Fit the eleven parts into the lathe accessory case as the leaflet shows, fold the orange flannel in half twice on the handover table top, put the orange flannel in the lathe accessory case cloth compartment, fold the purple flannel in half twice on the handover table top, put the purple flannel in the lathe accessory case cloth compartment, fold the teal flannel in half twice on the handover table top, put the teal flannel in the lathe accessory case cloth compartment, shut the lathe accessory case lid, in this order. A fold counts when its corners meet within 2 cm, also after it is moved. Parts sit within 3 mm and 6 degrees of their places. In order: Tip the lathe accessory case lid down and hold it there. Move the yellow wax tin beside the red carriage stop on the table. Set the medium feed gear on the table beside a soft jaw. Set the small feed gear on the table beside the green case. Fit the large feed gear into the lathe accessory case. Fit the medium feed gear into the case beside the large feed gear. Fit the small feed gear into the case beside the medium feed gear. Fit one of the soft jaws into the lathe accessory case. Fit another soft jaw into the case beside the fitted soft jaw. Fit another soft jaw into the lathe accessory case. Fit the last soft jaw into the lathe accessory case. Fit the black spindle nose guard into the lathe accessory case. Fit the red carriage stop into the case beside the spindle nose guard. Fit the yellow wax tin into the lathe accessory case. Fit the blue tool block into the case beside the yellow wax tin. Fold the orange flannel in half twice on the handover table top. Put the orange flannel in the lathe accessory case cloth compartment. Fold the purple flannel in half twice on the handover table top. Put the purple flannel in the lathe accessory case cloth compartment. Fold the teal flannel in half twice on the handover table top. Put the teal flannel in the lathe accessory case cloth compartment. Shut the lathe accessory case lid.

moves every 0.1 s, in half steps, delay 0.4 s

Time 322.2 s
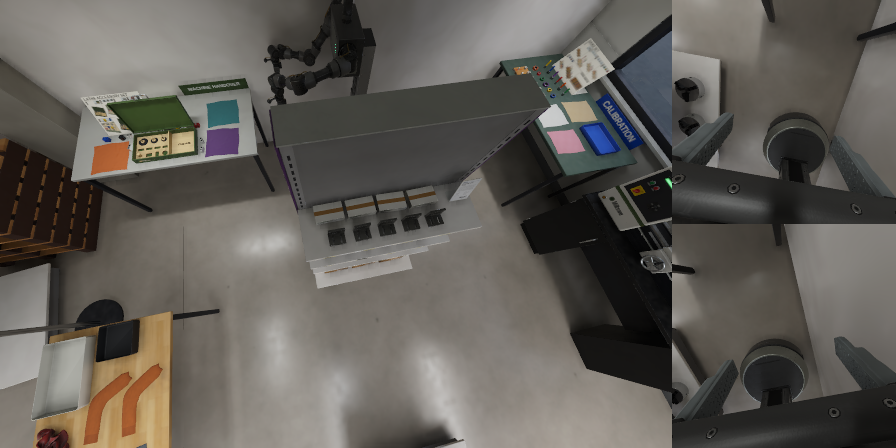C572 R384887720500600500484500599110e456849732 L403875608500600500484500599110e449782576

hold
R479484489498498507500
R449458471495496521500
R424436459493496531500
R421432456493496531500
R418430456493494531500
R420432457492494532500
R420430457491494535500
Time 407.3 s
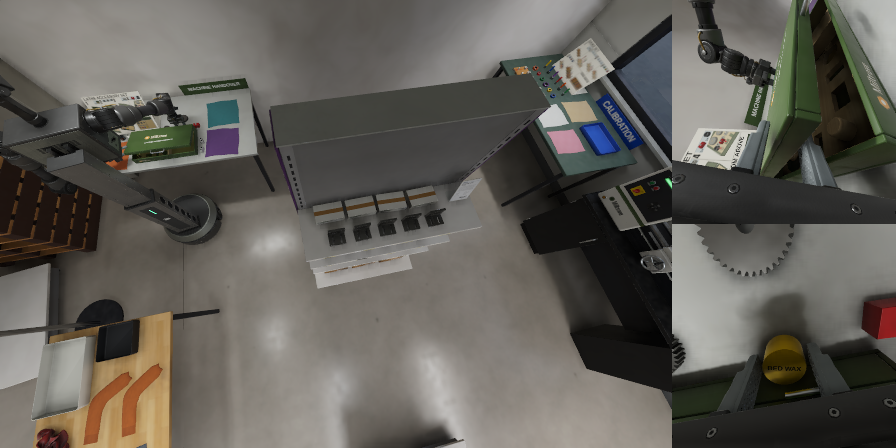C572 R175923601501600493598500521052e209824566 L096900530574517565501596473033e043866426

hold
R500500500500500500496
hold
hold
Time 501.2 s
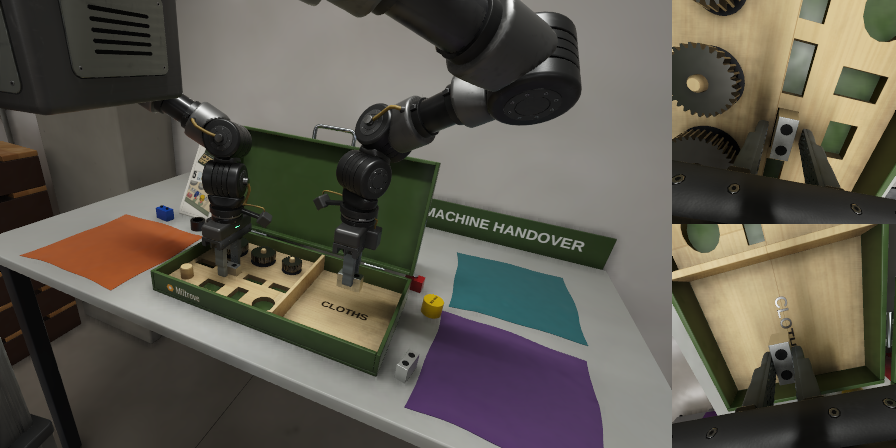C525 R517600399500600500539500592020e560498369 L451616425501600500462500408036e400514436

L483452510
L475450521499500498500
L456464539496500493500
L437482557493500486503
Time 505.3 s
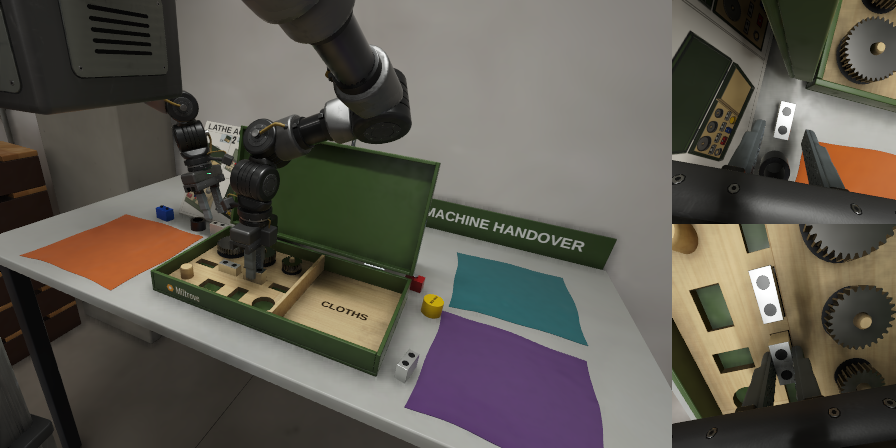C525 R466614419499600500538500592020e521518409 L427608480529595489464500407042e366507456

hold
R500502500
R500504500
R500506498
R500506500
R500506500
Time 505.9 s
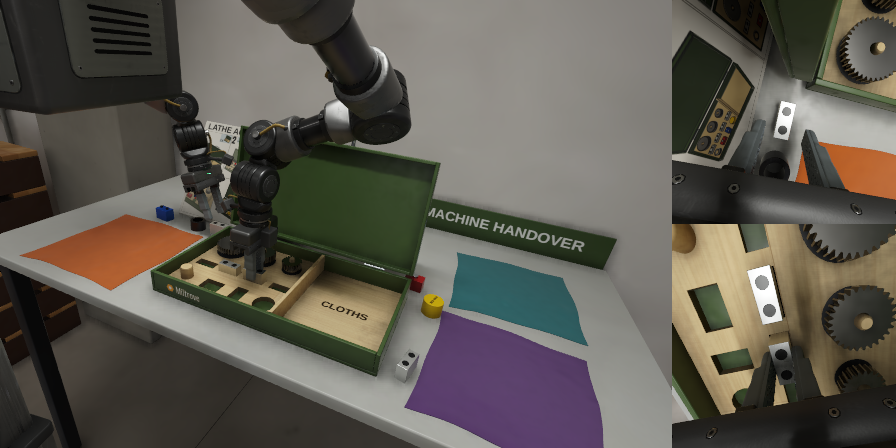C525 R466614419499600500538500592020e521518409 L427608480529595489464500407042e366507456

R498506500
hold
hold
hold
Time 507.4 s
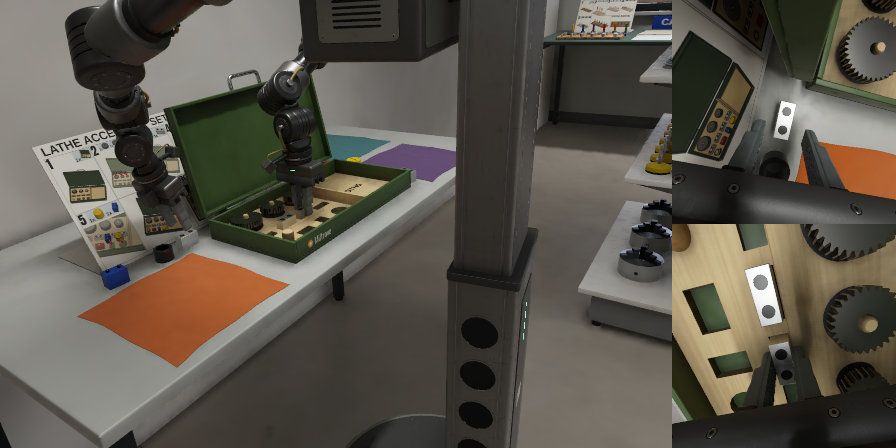C524 R473624553500600500419500558022e497527603 L406617529517595525583500444042e415515464

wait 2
R500492500
R502482500
R500476500
R500476500
R502468502
R508458506
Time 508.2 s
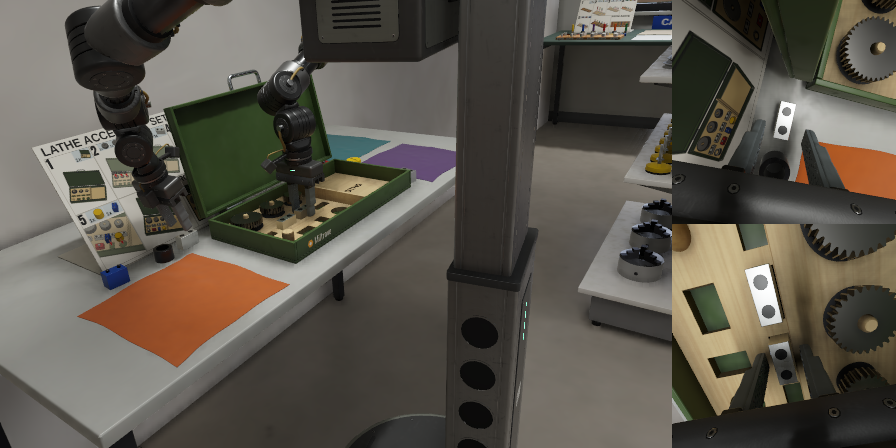C524 R474624553500600499419500558037e497527603 L406617529517595525583500444042e415515464

R512448514
R518448522500504500500e504462528
R530464528500518500500
R540480534500532498500
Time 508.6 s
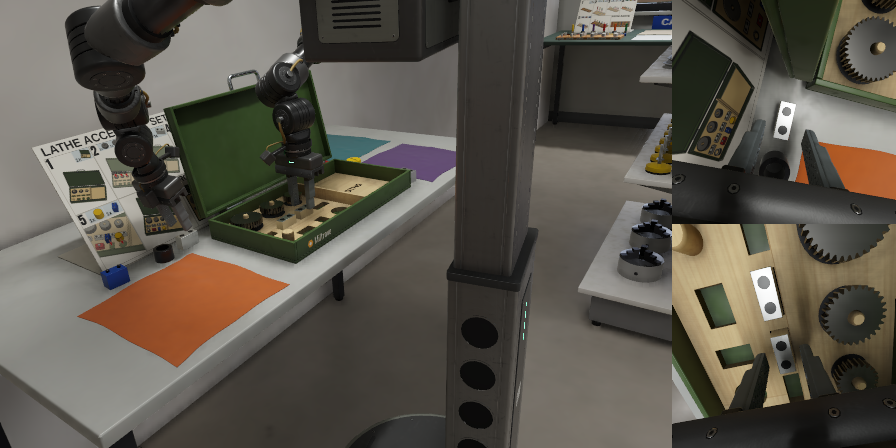C524 R474619553500600499419500558037e496524605 L406617529517595525583500444042e415515464

R546494538500538498500
R548498542500538500500
R550502544500540500500
R550502542500538500500
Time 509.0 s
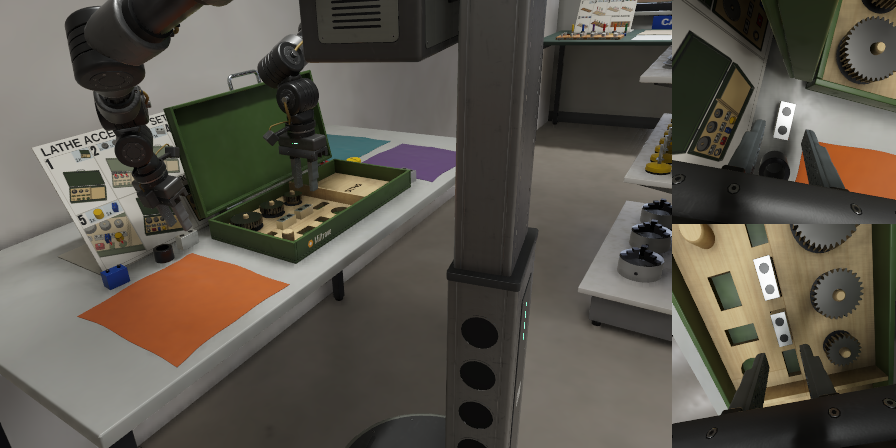C524 R477609557500600499422500562037e498518611 L406617529517595525583500444042e415515464

R550500540500538500500
R550500540500540500503
R550500542500540498500
R550500542500538498500
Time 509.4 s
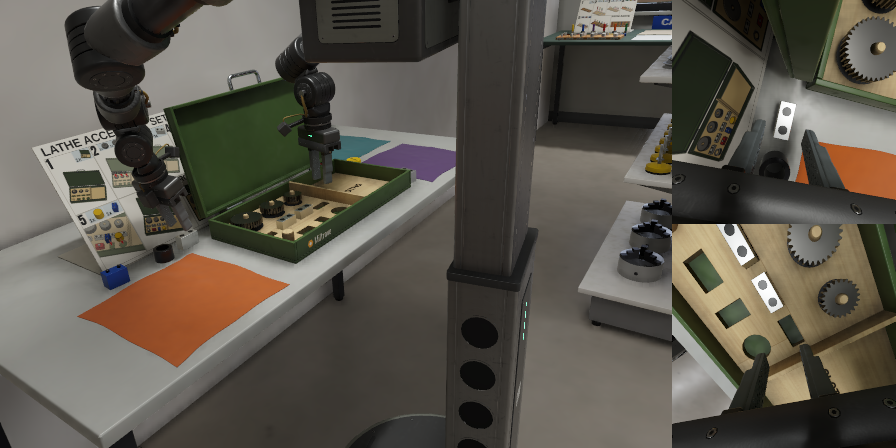C524 R487608566500600499442500581037e509517619 L406617529517595525583500444042e414515464

R552500542500538500500
R552502542502540500500e568482524
R550500542500540500500e568478520
R550500542500540500500e572476520
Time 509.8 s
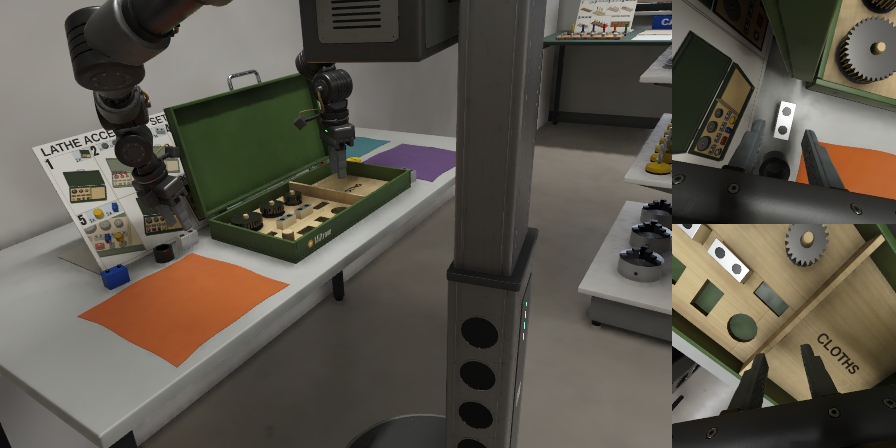C524 R496608573500600500463500593038e522516625 L406617529517595525583500444042e414515464

R550500542500538500500
R550500540500538500500 L500500500
R550500542500538500500 L502506502
R550500542500540500500 L504514504
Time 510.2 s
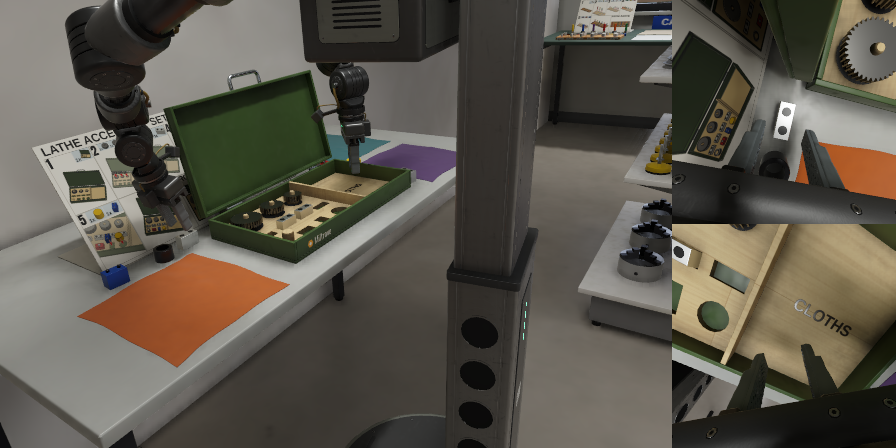C524 R507609583500600500493500600040e537512630 L406617529517595525583500444042e415515464

R550500542500540500500 L504518504
R550500540500538500503 L502516504
R550500540500538500500 L504516504
R550502542500538500500 L504518504
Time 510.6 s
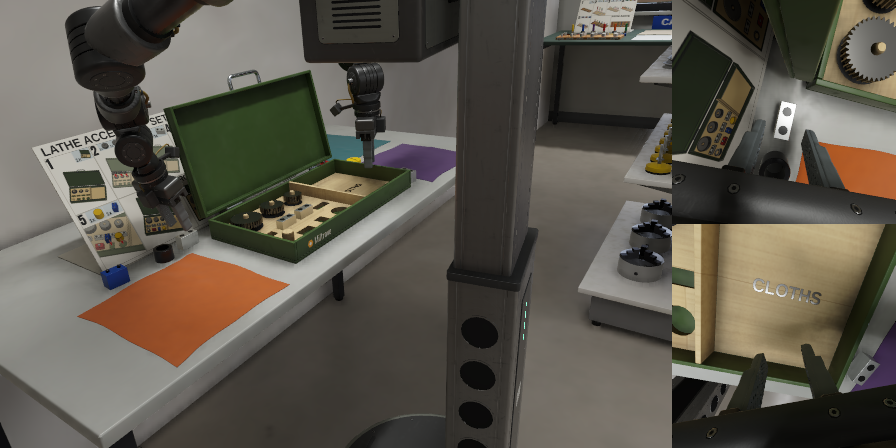C524 R518609592500600500521500598040e552507633 L406617529517595525583500444042e415515464

R550500542502538500500 L504518504
R550502542500538500500 L504516504
R544506540500536500500 L504514504
R540512536500532500500 L502514502
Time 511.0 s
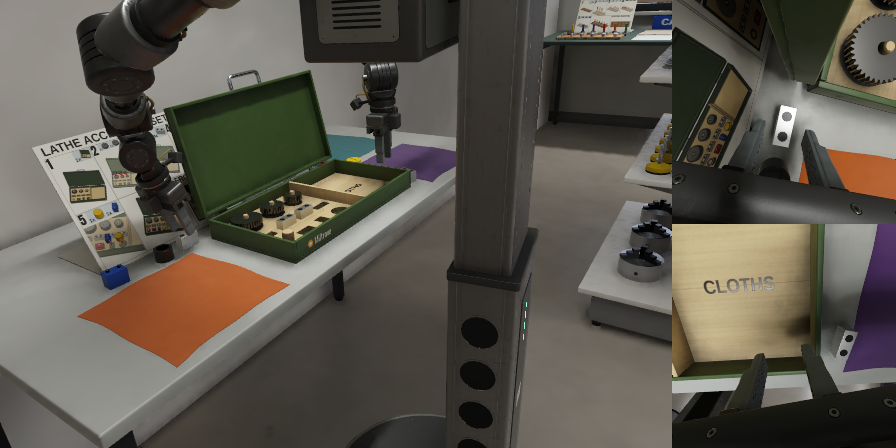C524 R528609600500600500547500588040e566502634 L407621530517595525583500444042e417518467

R532524530500520500500 L502512502
R524534524500508500500 L502510504
R516538518
R512536516
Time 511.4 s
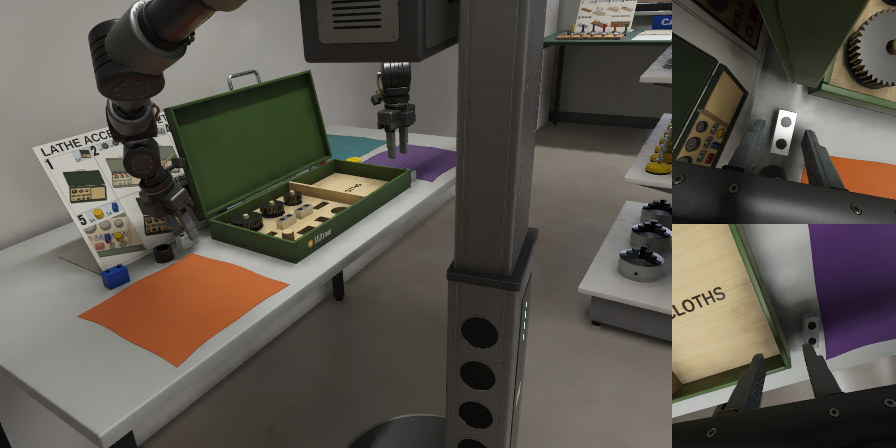C524 R538609609500600500569500572043e576496633 L408624531518595525583500444042e420520469

R508530508
R502524502 L500500498
R500522498
R500522498
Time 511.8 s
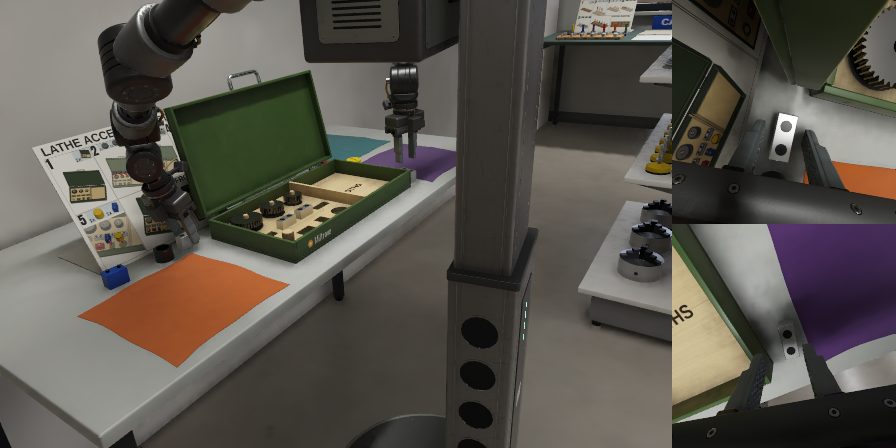C524 R543616614500600500576500565043e578496632 L408626531517595525583500444042e422522471

R500520500
R498518500e484510502
R500516500
R500514500
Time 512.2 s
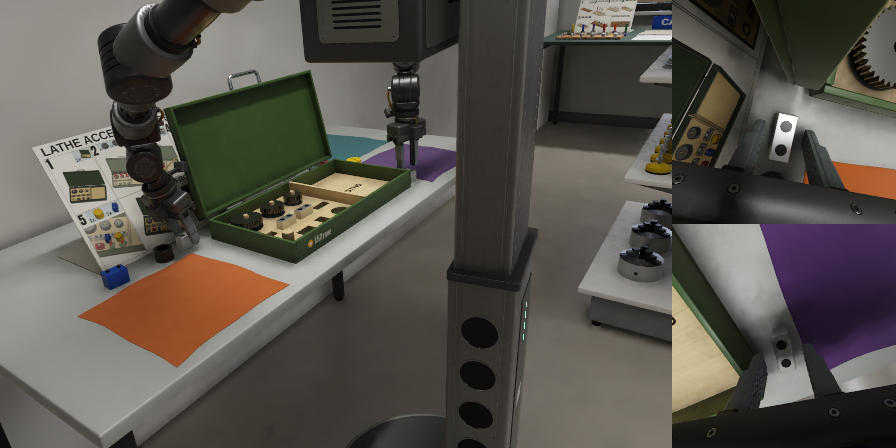C524 R544621615500600500575500566043e576500632 L408626531517595525583500444042e422522471

hold
R500504500
hold
hold
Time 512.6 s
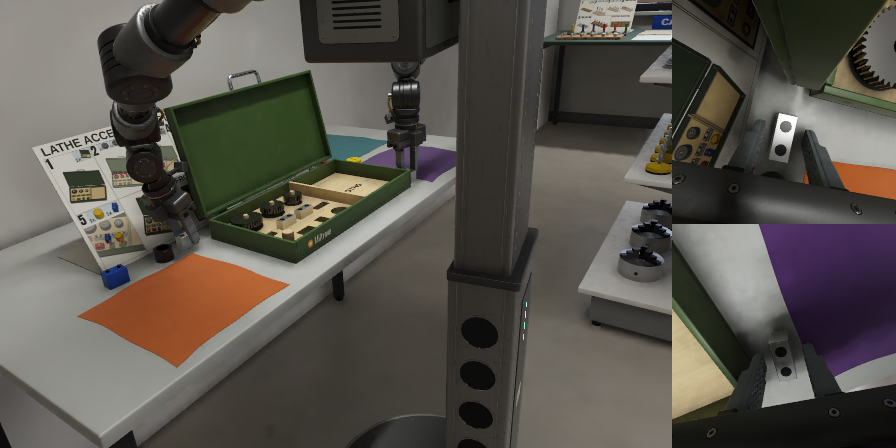C524 R544625616500600500576500566043e573502632 L408626531517595525583500444042e422522471

R500498500500500500493 L500500500500500500493
hold
hold
R500500500500500500493 L500500500500500500493
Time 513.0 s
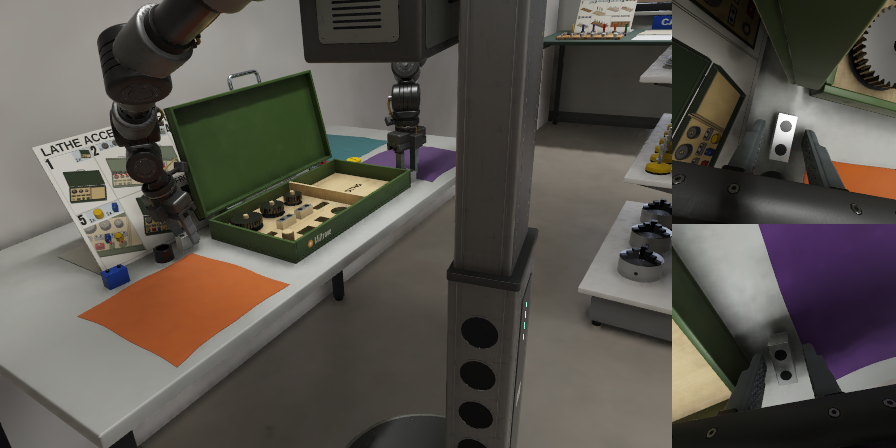C524 R544627616500600500575500566043e573503632 L408626531517595525583500444042e422522471

hold
R500500500500500500493 L500500500500500500493
hold
R500500498500500500493 L500500500502500500493
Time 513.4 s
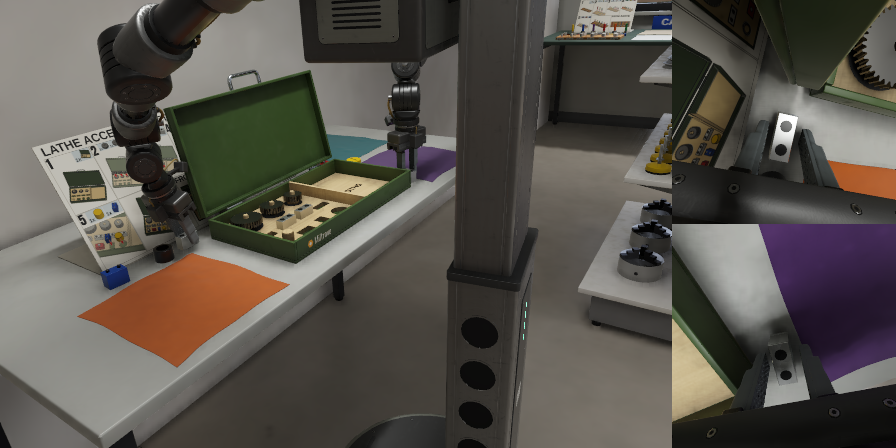C524 R544626616500600500575500566029e573503632 L408626531517595525583500444029e422522471

hold
L500500498500500500500
hold
R500500500500500500493 L500500500500500500493
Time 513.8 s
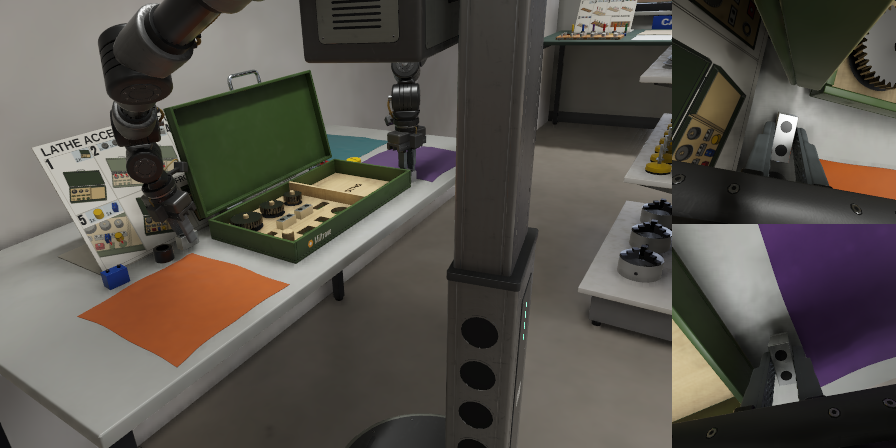C524 R544627616500600500575500566020e573503632 L408626531517595525583500444019e422522471

R500500500500500500504 L500500500500500500504
hold
hold
hold
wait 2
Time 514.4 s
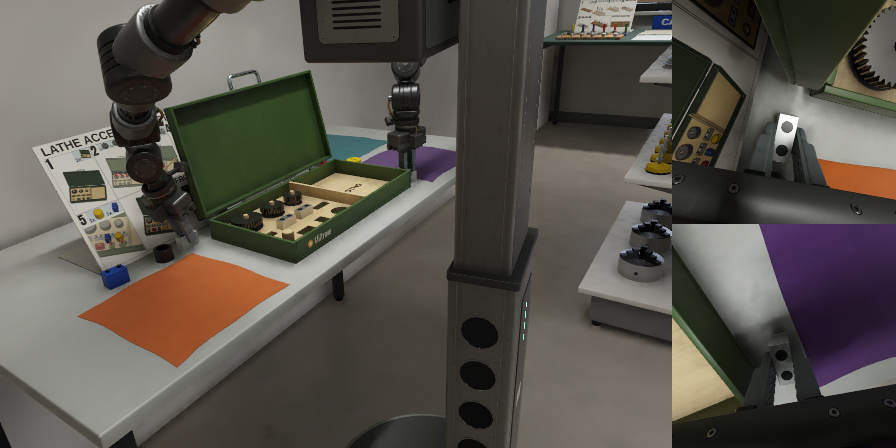C524 R544627615500600500575500566019e573503632 L408626531517595526583500444019e422522470

R500488500 L498490498
R500474500 L498476496
R500452500 L498456494
R500438498 L500442488
R498428496 L500430484
R494430492500498500500 L508430480e458452454
R482452484500484500500 L532448472500502498500e466464450
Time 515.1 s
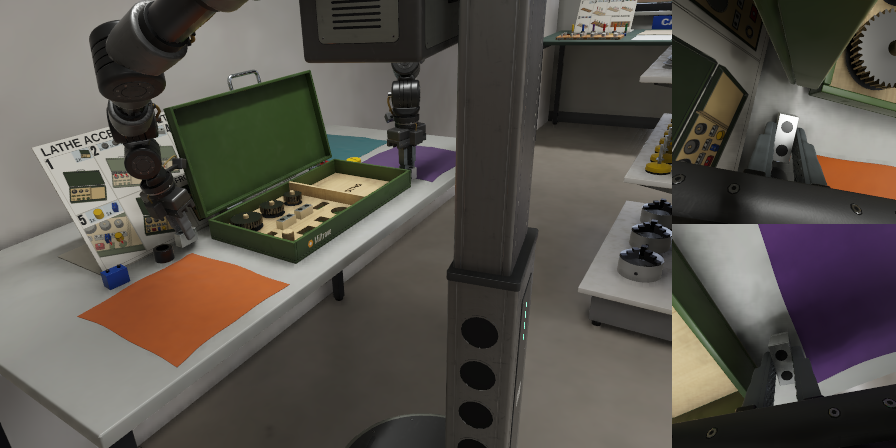C524 R544623616500600500575500566020e574501632 L408623531517595526583500444019e420521469

R468476476500470500500 L558470464e474484444
R458494468500462500500 L578490456500504498500e482504444
R454498464500460500500 L588496454e488510448
R454500462500460500500 L594500464e498518466
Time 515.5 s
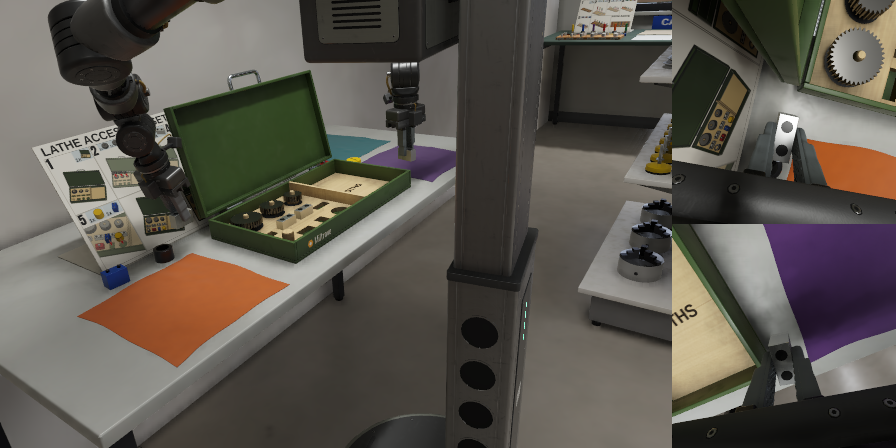C524 R543609615500600500574500567020e580493632 L409610528517595526583501444019e411512460

R454498464500462500500 L596500482500502500500e506520490
R456500464500462498500 L598502506e514522518
R458500466500462498500 L596502524e520522538
R456500466500460500500 L592504532e524522548
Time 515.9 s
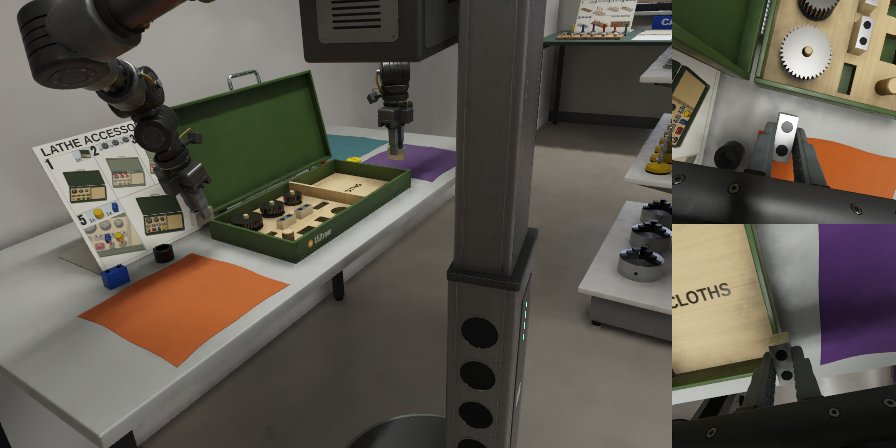C524 R536608609500600500557500582020e575495633 L422607520518595525582500442019e407511449

R456500466500462500500 L578508532
R456500464500462500500 L554520522
R456500464500462500500 L528530514
R456498462500462500500 L510536510
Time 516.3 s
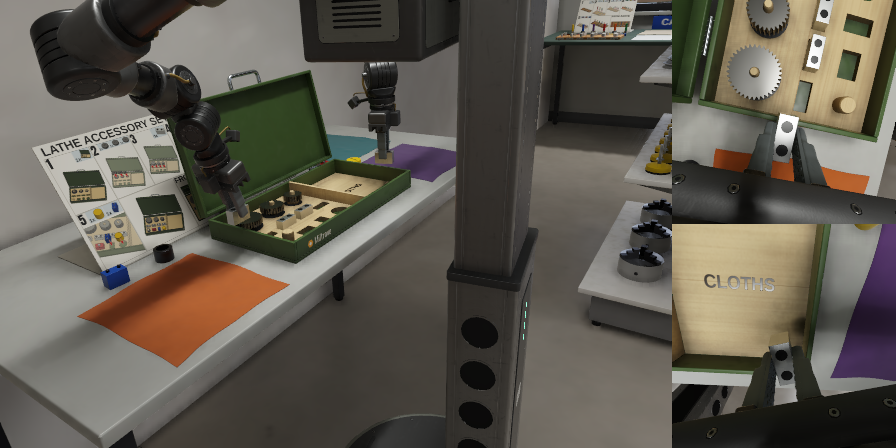C524 R526608601501600500530500596020e565501634 L444608521518595525581500442019e410515450

R454498464500462500500 L506538508
R456500466500462500500 L504532506
R456500466500460500500 L504524504
R456500464502462500500e430514488 L500516502
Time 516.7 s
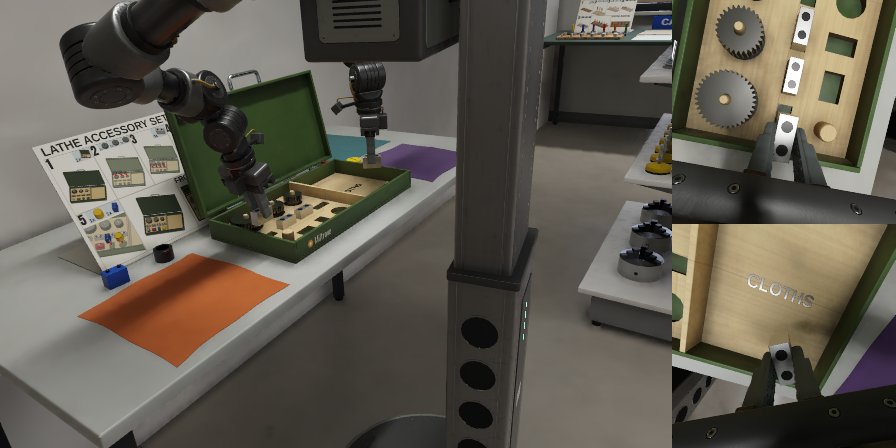C524 R517608594501600500502500600020e554506634 L454612525518595525581500441019e414520458

R456500464502462500500 L500514500
R456500464500462500500 L500510498
R456498464500460500500
R456498464500462500500
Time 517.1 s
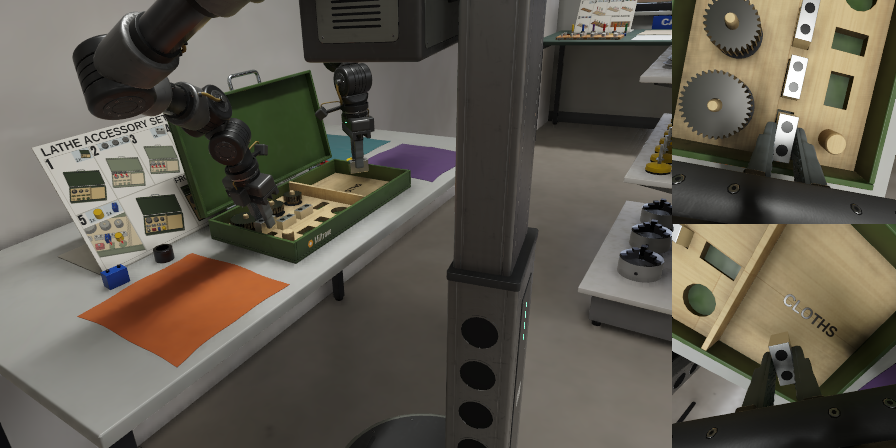C524 R509608587501600500478500597020e541511632 L455618527518595525581500442019e418525459

R456500464500462500500 L500498500
R456500464500462500500
R456500464500462500500
R460504466500462500500
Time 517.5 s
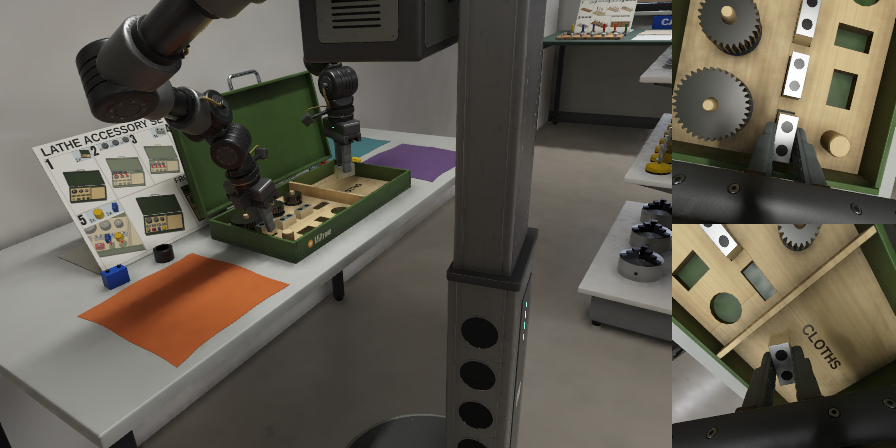C524 R499608579500600501449499586020e528513628 L455621527518595525581500442019e419526459

R464508470500464500500
R472518478500478500500
R480528484500492500500e478514480
R488536488e486518482
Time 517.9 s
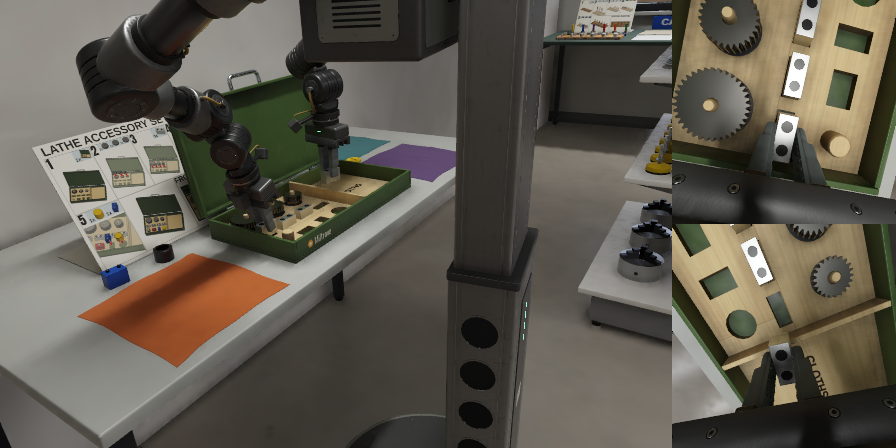C524 R489608572500600501428500569020e516516623 L455620527518595525581500442019e418526459

R490538492
R494534494
R496526496
R500520498
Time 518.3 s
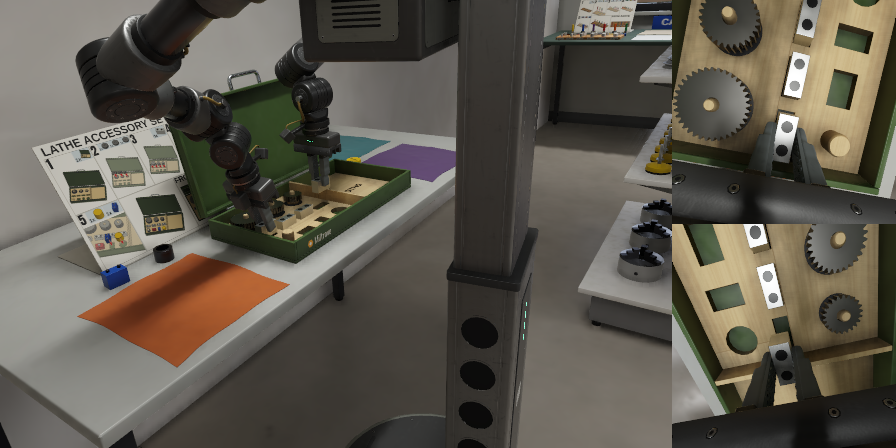C524 R484613567501600501419500559020e509518618 L455620527518595525581500442019e418526459

R500516500
R500510500
hold
hold
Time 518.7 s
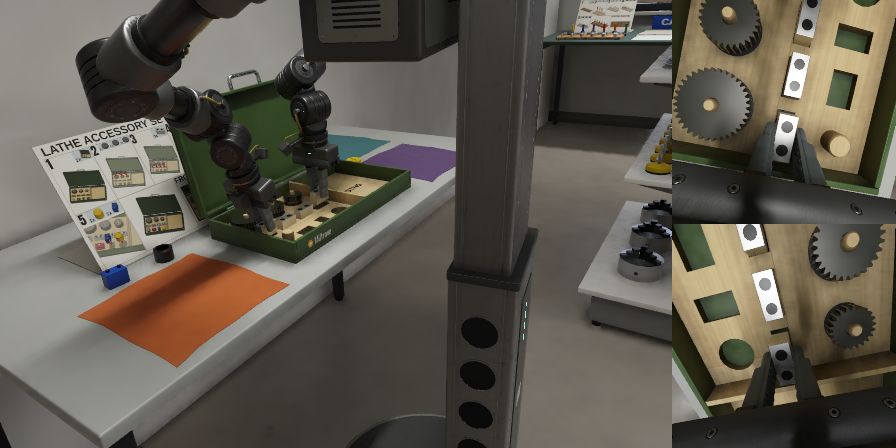C524 R483619566500600501419500559020e508522615 L455620527518595525581500442019e418526459

R500498500
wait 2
L502500500500502500500
L502502500
L500504500
L500506500
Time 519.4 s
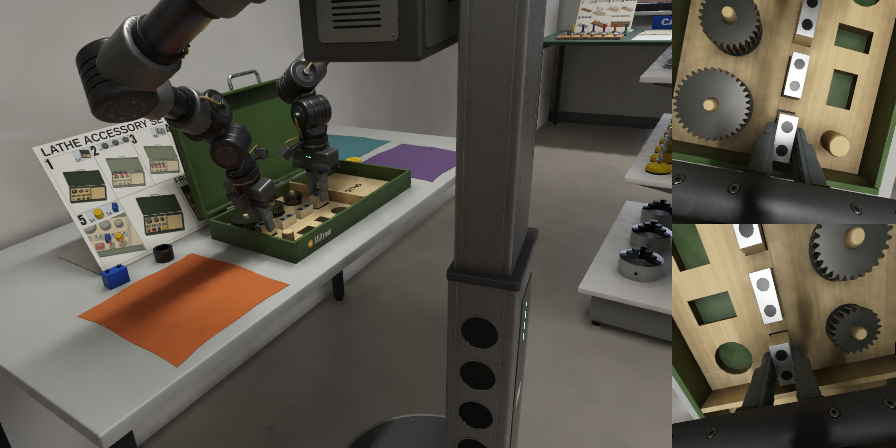C524 R483621566500600501419500559020e508524614 L455620527518595525581500442019e418526459

L500506500
L500506500
L500506500
hold
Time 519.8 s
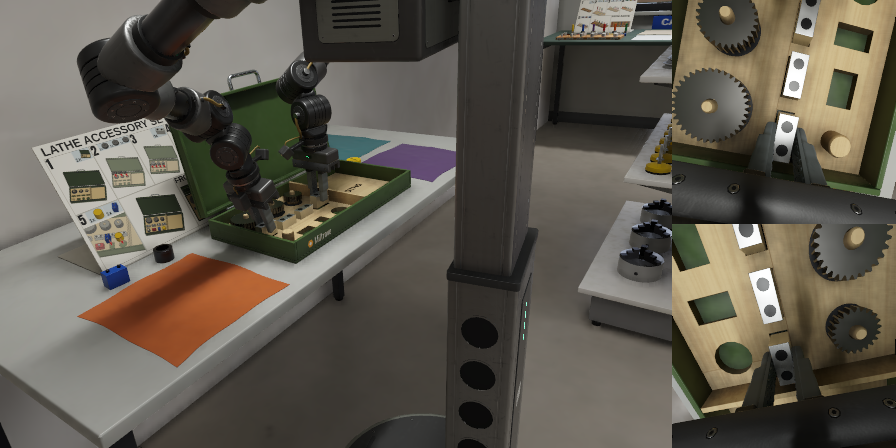C524 R483621566500600501419500559020e508524614 L455621527518595525581500441019e419526459

hold
hold
L500502498
L500506498
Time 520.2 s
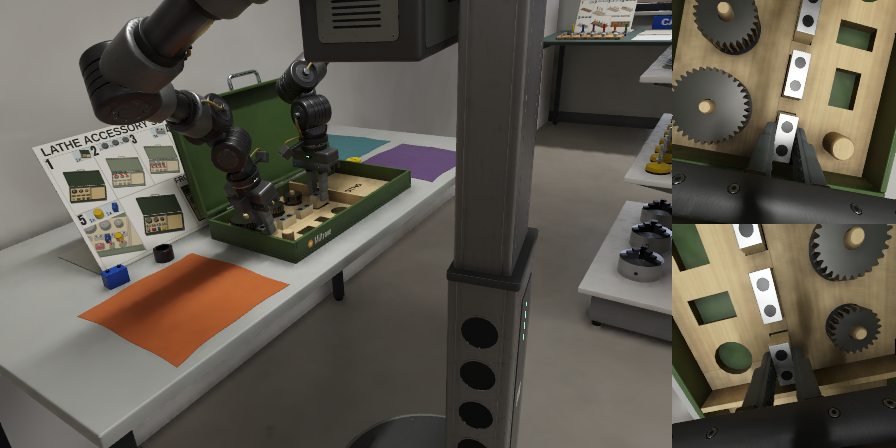C524 R483621566500600501419500559020e508524614 L455622527518595525581500441019e419527460

L500508500
L502506500
L502506500
L500506500
L500504500
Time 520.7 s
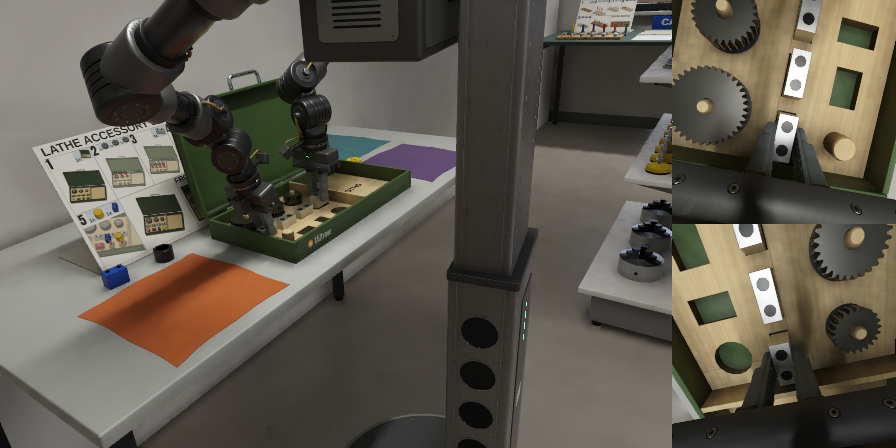C524 R483621566500600501419500559020e508524614 L455623527518595525581500441019e420527459

hold
hold
R500500500
R502500500
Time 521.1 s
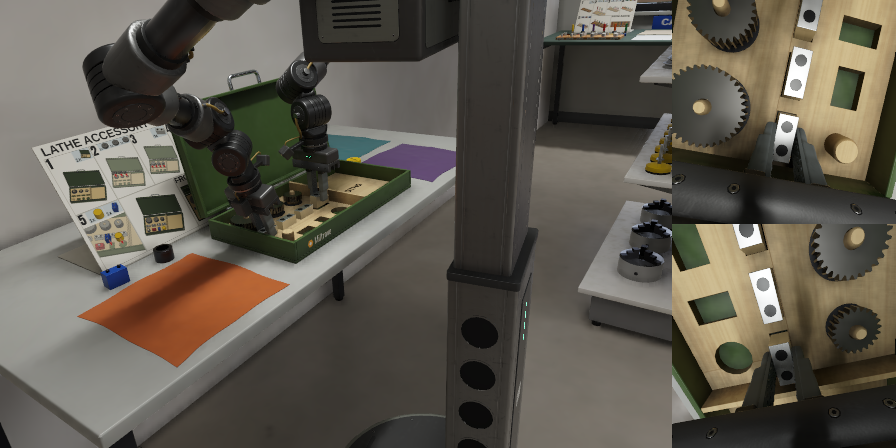C524 R483621566500600501419500559020e508524614 L455624527518595525581500441019e420528460

R502502500
R502504500
R500504500
R500504500
R500504500
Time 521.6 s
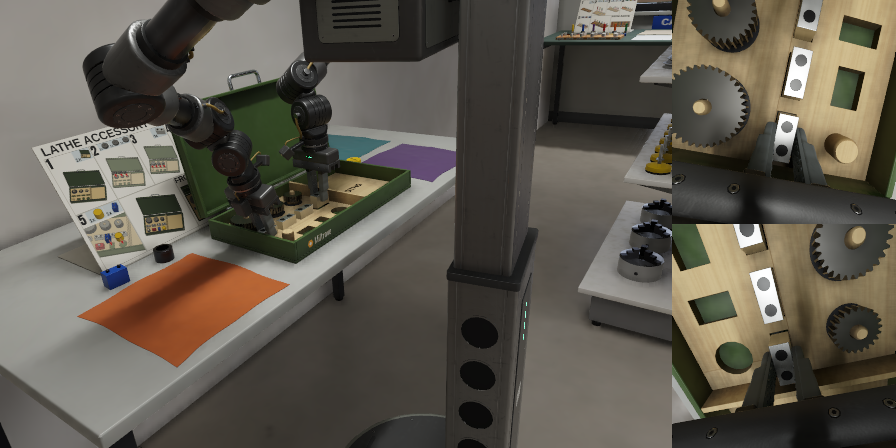C524 R483621566500600501419500559020e508524615 L455624527518595525581500441019e420528460

R500506498
hold
hold
hold
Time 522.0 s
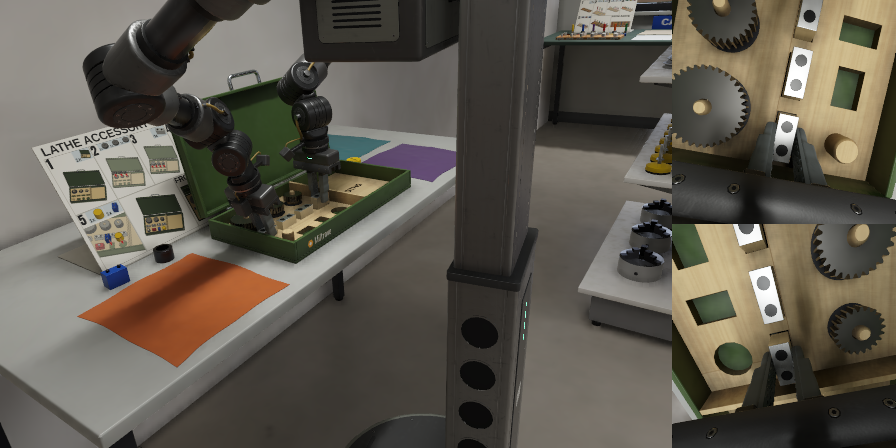C524 R483622566500600501419500559020e509524614 L455624527518595525581500441019e420528460

R500502502
R500504502
R500506500
R500506500
R500506500
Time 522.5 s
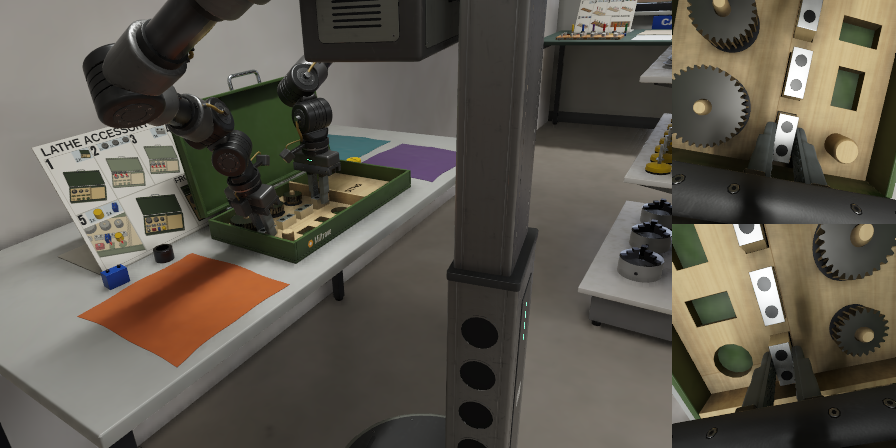C524 R483623566500600501419500559020e509525614 L455624527518595525581500441019e420528460

R500506500
hold
hold
R500502500500500500517 L500502498500500500517
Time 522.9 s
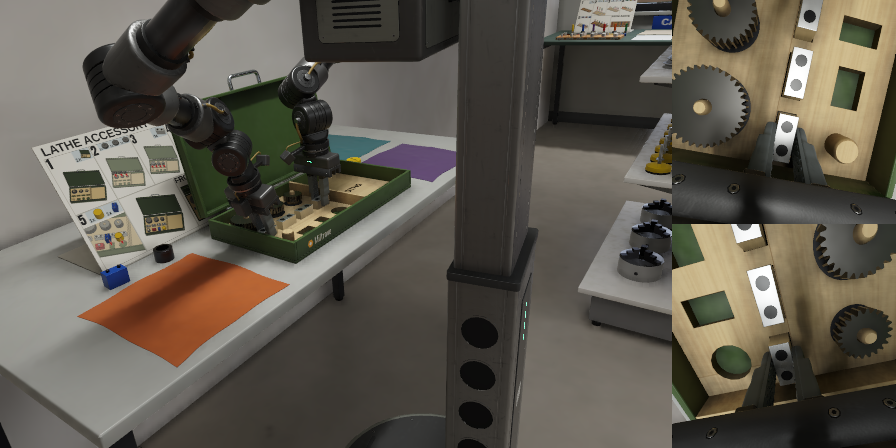C524 R483624566500600501419500559020e509525614 L455624527518595525581500441019e420528460

R500500500
hold
L500500500
hold
hold
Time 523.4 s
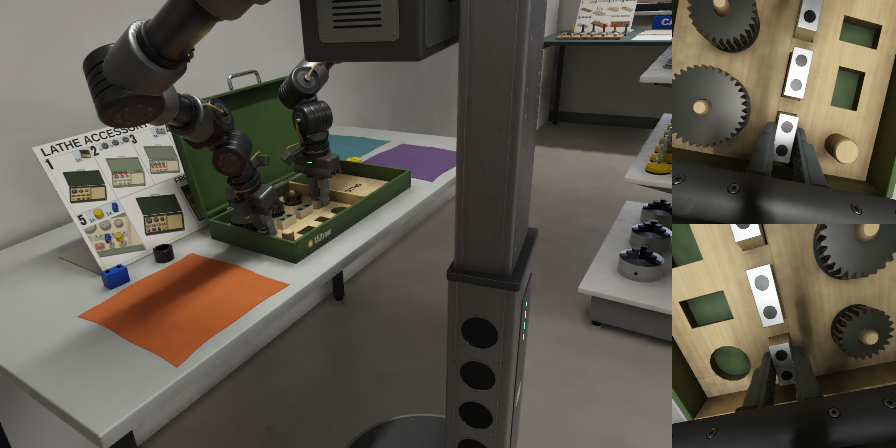C524 R483625566500600501419500559020e509526614 L455624527518595525581500441019e420528460

hold
R500490498 L500490500
R500482500 L498482498
R500478500 L498478498
R500476500 L498478496
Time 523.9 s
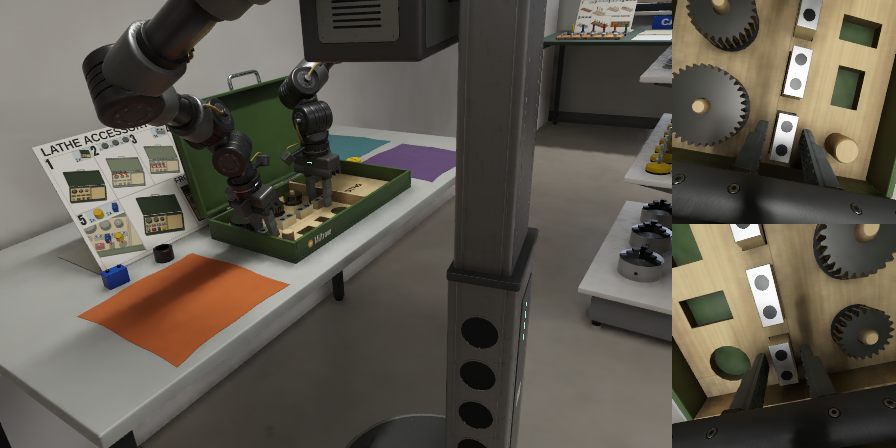C524 R483625566500600501419500559037e509526614 L455624527518595525581500441036e420528459

R500468500 L496468494
R502458504 L492460490e478470492
R506448510 L484456486498494500500
R512444520498500500503 L476458482498488500505
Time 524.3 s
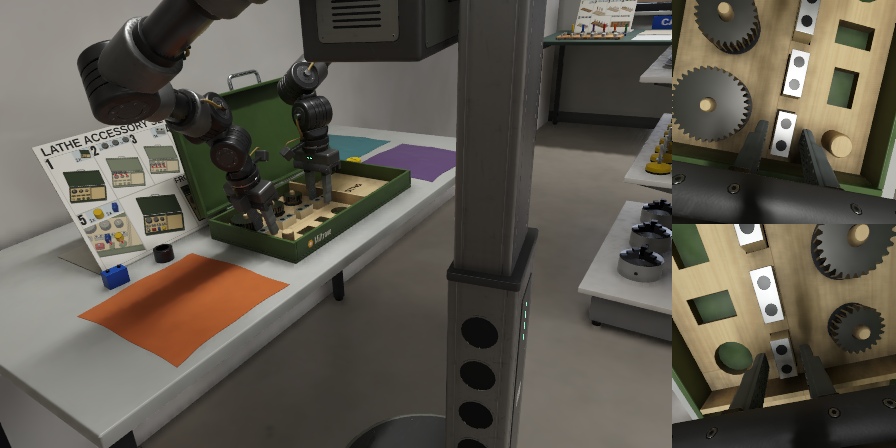C524 R483622566500600501419500559037e509524614 L455622526518595525581500441036e419527459

R526462546490502506500 L468472480494478500500
R538482570484502512500e624460570 L460486480492470500509
R546496588482502516500 L458496482490464502500
R548498594480502516504 L456498484490462502504
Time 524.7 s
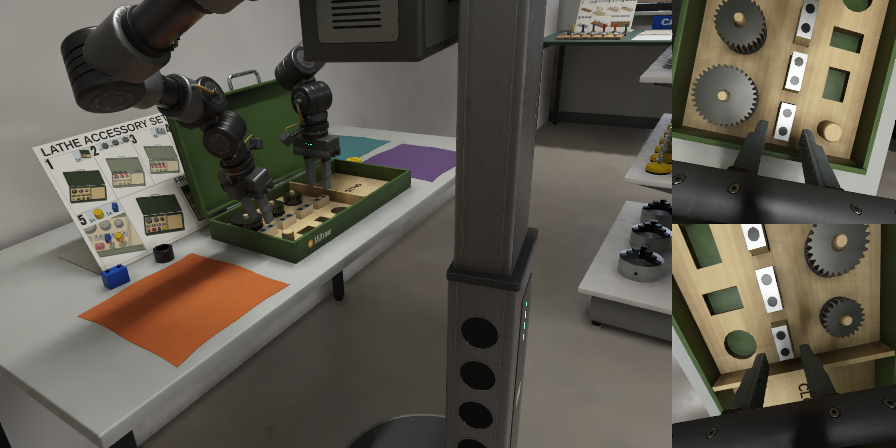C524 R484612568500600501419500559037e509520617 L452613524517595525582500443036e415522457

R548498592480504516500 L454498482490462502500
R546496592480504516500 L450498478490462500504
R546496590480504516500 L452498478492462502500
R546496592480504516504 L454500478492462502503
